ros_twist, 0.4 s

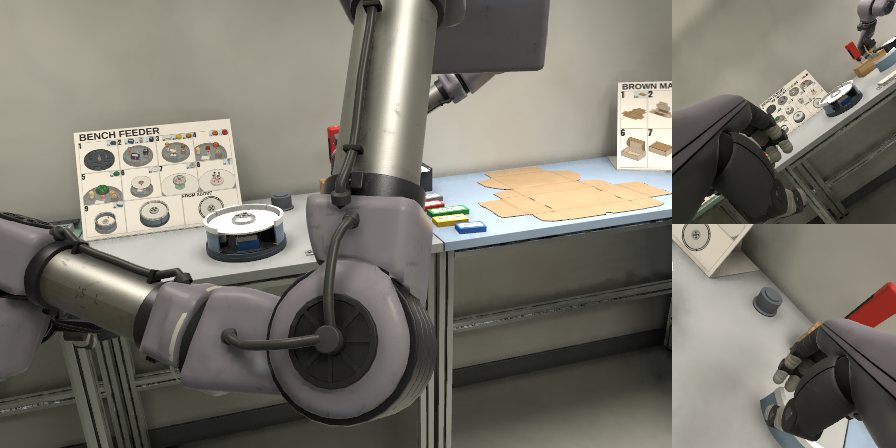R 332 -613 107, 1 0 -100, 70 -72 1, 23, tips 15 28 124, 22 66 126, 5 66 125, -11 40 66, -27 37 59. L 431 220 176, 24 -51 -83, -36 74 -56, 40, tips 15 -20 124, 23 -75 125, 5 -74 125, -11 -40 66, -27 -37 59. Base. Camera -47 716 503, 28 -90 -34, -96 -27 -6

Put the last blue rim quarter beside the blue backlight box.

right_twist: {linear: {x: -0.113, y: -0.087, z: -0.015}, angular: {x: 0.01, y: 0.01, z: -0.56}}
right_gripper: {position: 0.023}
right_thumb: {thumb_x: 0.000, thumb_y: 0.000, thumb_z: 0.000}
right_index: {index_x: 0.000, index_y: 0.000, index_z: 0.000}
right_middle: {middle_x: 0.000, middle_y: 0.000, middle_z: 0.000}
right_ring: {ring_x: 0.000, ring_y: 0.000, ring_z: 0.000}
right_little: {little_x: 0.000, little_y: 0.000, little_z: 0.000}
left_twist: {linear: {x: 0.000, y: 0.000, z: 0.000}, angular: {x: 0.00, y: 0.00, z: 0.00}}
left_gripper: {position: 0.040}
left_thumb: {thumb_x: 0.000, thumb_y: 0.000, thumb_z: 0.000}
left_index: {index_x: 0.000, index_y: 0.000, index_z: 0.000}
left_middle: {middle_x: 0.000, middle_y: 0.000, middle_z: 0.000}
left_ring: {ring_x: 0.000, ring_y: 0.000, ring_z: 0.000}
left_little: {little_x: 0.000, little_y: 0.000, little_z: 0.000}
cmd_vel: {linear: {x: 0.000, y: 0.000}, angular: {z: 0.000}}
